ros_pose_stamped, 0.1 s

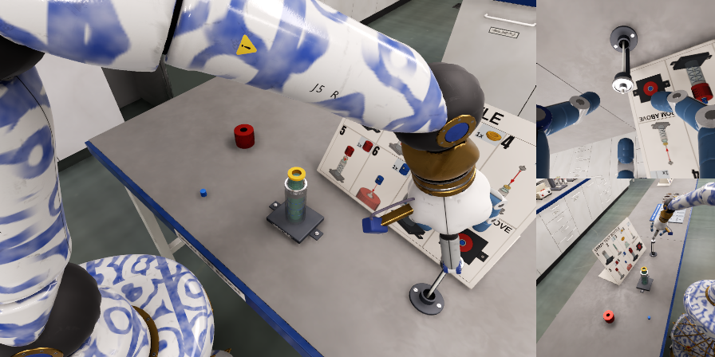R 560 -154 208, 41 -13 -90, 69 69 22, 58, tips 0 -37 147, 32 18 147, -32 18 147. Base. Camera 223 -264 593, 32 63 -71, 87 -49 -4
pose: {position: {x: 0.5598, y: -0.1540, z: 0.2082}, orientation: {x: 0.390, y: 0.893, z: 0.025, w: 0.221}}
gripper: {position: 0.0579}
thumb: {thumb_x: 0.0000, thumb_y: -0.0372, thumb_z: 0.1466}
index: {index_x: 0.0323, index_y: 0.0182, index_z: 0.1467}
middle: {middle_x: -0.0317, middle_y: 0.0185, middle_z: 0.1466}
base: {forward: 0.0000, left: 0.0000, turn_left: 0.000}

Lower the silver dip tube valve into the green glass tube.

pose: {position: {x: 0.5615, y: -0.1543, z: 0.2058}, orientation: {x: 0.392, y: 0.897, z: 0.021, w: 0.202}}
gripper: {position: 0.0568}
thumb: {thumb_x: 0.0000, thumb_y: -0.0362, thumb_z: 0.1466}
index: {index_x: 0.0313, index_y: 0.0182, index_z: 0.1467}
middle: {middle_x: -0.0307, middle_y: 0.0175, middle_z: 0.1466}
base: {forward: -0.0002, left: 0.0002, turn_left: 0.000}
